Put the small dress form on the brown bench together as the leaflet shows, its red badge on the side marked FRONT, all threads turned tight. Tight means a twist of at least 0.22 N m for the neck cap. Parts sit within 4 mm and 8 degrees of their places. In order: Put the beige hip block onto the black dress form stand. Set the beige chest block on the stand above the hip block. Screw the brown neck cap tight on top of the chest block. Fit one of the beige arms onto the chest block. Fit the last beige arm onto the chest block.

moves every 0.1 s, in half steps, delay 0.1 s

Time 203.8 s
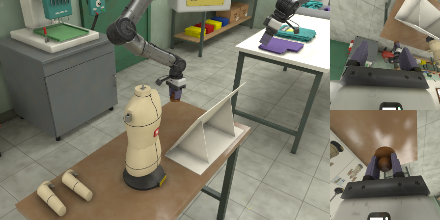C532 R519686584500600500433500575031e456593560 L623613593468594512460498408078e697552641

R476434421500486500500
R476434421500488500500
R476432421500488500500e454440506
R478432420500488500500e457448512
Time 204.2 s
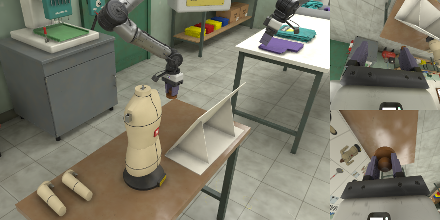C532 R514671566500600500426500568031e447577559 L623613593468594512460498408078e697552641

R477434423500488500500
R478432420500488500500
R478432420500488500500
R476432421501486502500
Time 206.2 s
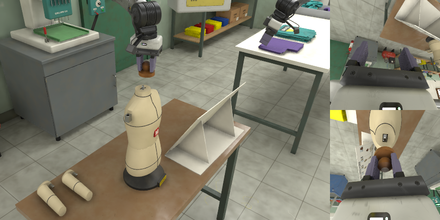C532 R488605478501600501402500518031e455548552 L623613593468594512460498408078e697553641

R492526475499492503500e527510487
R497522493
hold
hold
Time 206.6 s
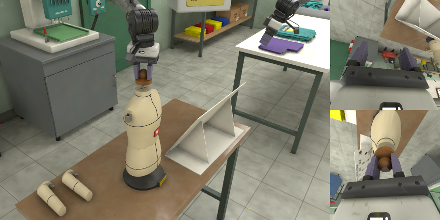C532 R487609475499600501401499514031e458549550 L623613593468594512460498408078e697553641

hold
R500502500
hold
hold
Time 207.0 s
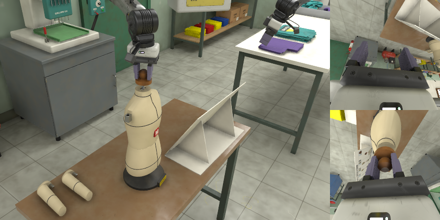C532 R487609475499600501401499514031e458549550 L623613593468594512460498408078e697553641

hold
R498504501499500498500
R496510500
R496514500
R498518501
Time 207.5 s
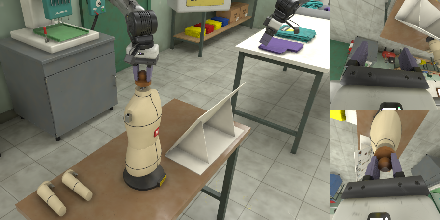C532 R486611475500600500401500514031e458550550 L623613593468594512460498408078e697553641

R500520500
R500518500
R500510500
hold
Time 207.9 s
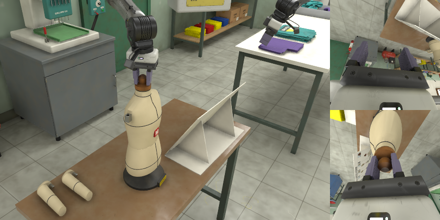C532 R486614475500600500401500514031e458552550 L623613593468594512460498408078e697553641

R500506500
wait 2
R500506500500526500507
R501506502500556500500
R503506501500584500500e504494498
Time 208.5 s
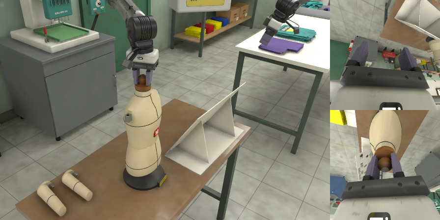C532 R486614475500600500406500534031e458552550 L623613593468594512460498408078e697553641

R503506501500600500500
R503506501500608500500
R503506501500610500500e501496502
R503506501500610500500
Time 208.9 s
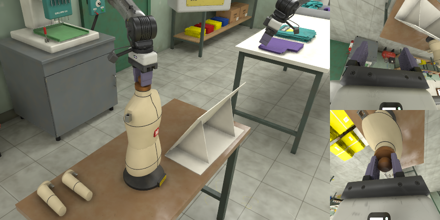C532 R486614475500600500456500590031e458551550 L623613593468594512460498408078e697552641

R503506501500610500500
R503506501500610500500e503494501
R503506501500610500500
R503506501500610500500
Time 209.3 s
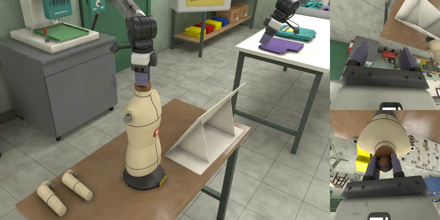C532 R486614475500600500536500593031e458549550 L623613593468594512460498409078e697553641

R503506501500610500500e503494501
R504506500500610500500
R504506500500610500500
R504506500500610500500e507496497
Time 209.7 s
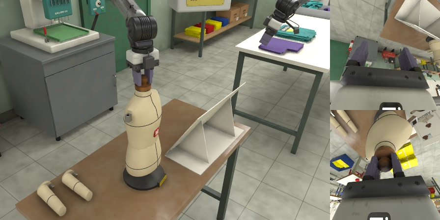C532 R486614475500600500588500547031e459548550 L623613593468594512460498408078e697552641

R503506501500610500500
R504506500500610500500e506494499
R504506500500610500500
R504506500500610500500e508492498
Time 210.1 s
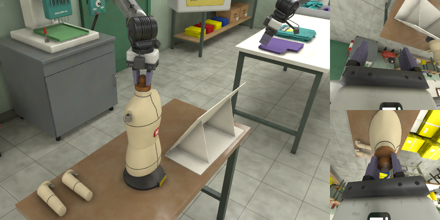C532 R486614475499600500591501458031e460547550 L623613593468594512460498409078e697552641

R504506500500610500500
R504506500500610500500e500508500
R504506500500610500500
R504506500500610500500
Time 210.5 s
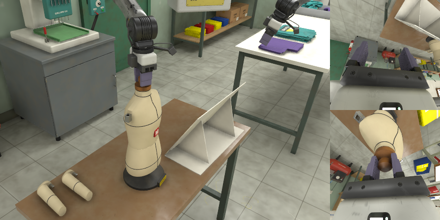C532 R486614475499600501532501405031e460547549 L623613593468594512460498408078e697552641

R504506500500610500500e506494499
R504506500500610500500
R504506500500606500510
R504506500500590500500e506494499
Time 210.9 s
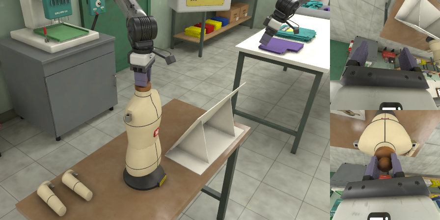C532 R486614475500600501454501411031e461546549 L623613593468594512460498408078e697552641

R504506500500572500500
R504506500500540500500
R504506500500514500500
hold
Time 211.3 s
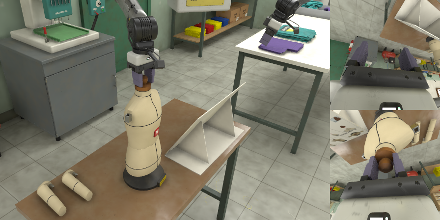C532 R487614475500600501427500431041e462545549 L623613593468594512460498408078e697552641

hold
hold
hold
R498502501500474500500
R498500501500444500500
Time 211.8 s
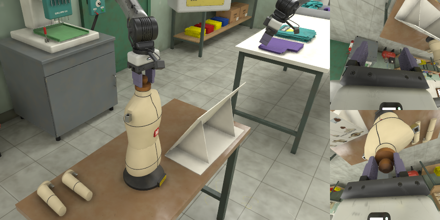C532 R487614475500600500432500426041e461545549 L623613593468594512460498408078e697552641

R499498503500418500500e495500503
R500496500499400498500
R500494500499392498500
R500496500500392500500e496504502
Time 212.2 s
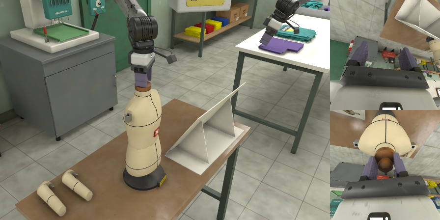C532 R487614475500600500496500400041e460546550 L623613593468594512460498408078e697552641

R500498500500392500500
R500498500500392500500
R498500501500392500500e497506499
R500500500500392500500
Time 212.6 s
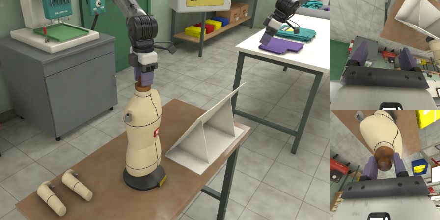C532 R487613475500600500570500428041e459548550 L623613593468594512460498408078e697552641

R502500499500392500500
R500500500500392500500e498504501
R498500501500392500500
R499500498500392500500
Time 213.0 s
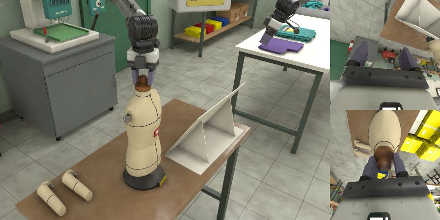C532 R487613475500600500600500501041e459549550 L623613593468594512460498408078e697552641

R500502500500392500500e500504500
R500500500500392500500
R500498500498392501500
R500500500498392501500e497504499
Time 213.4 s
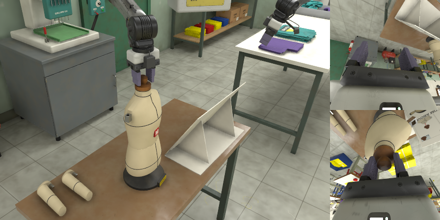C532 R487613475500600500568500574041e458550550 L623613593468594512460498408078e697553641

R500502500500392500500
R500500500500392500500
R500500500500392500500e500502500
R500500500500392500500
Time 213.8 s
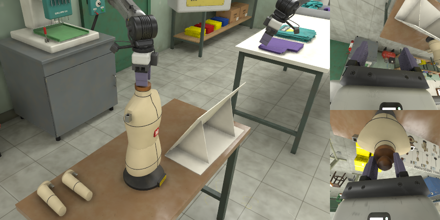C532 R487613475500600500503500600041e458551550 L623613593468594512460498408078e697552641

R500498500500392500500
R500500500500392500500e500502500
R500500500498392501500
R500500500498394501487
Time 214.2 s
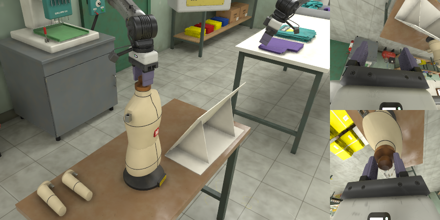C532 R487613475500600500423500564041e458552550 L623613593468594512460498408078e697552641

R500502500500408500500
R500500500500434500500e504498498
R500500500500488500500
R502498499500542500500
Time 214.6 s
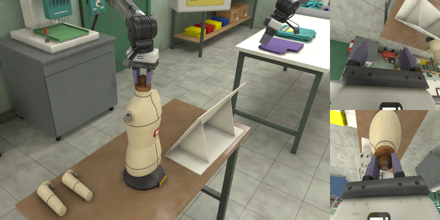C532 R486614475500600500403500524031e457552550 L623613593468594512460498409078e697553641

R502498499500580500500
R502498499500600500500
R502498499500608500500e504492498
R502498499500610500500
